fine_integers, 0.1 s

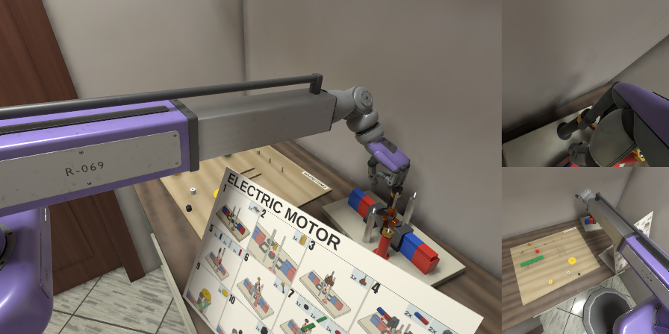R 870 -80 112, 0 0 -100, 43 -90 0, 10, tips 15 22 122, 17 57 121, 6 36 86, -8 31 78, -18 32 70. Base. Camera 282 -423 584, 41 72 -57, 86 -51 -3
87011,-7988,11215,30635,6929,-10,997,1498,2172,12226,1708,5731,12110,623,3608,8638,-827,3109,7810,-1785,3194,6985,0,0,0

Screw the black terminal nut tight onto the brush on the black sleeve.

86450,-9879,11241,30620,6875,-20,2095,1506,2096,12225,1508,8031,12310,619,3573,8638,-849,3095,7714,-1765,3216,7043,0,0,0
